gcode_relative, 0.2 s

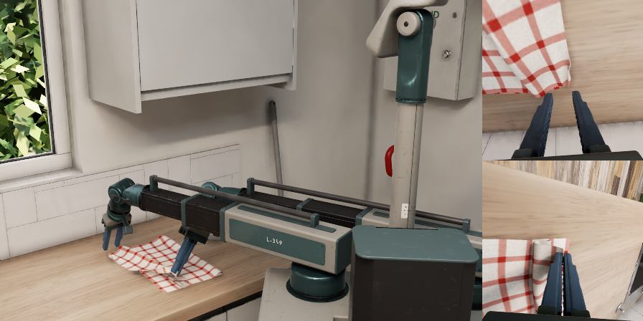R 278 568 964, -39 40 -83, -58 59 55, 2. L 455 820 950, 33 32 -89, -70 72 0, 30. Camera -1239 206 1742, 95 11 -28, 11 -99 0

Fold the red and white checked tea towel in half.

T1 G91 G1 X0.0 Y0.0 Z0.0 A0.0 B0.0 C0.0 S0.0
T2 G91 G1 X-9.0 Y-0.7 Z-3.9 A-1.6 B1.4 C0.0 S26.0
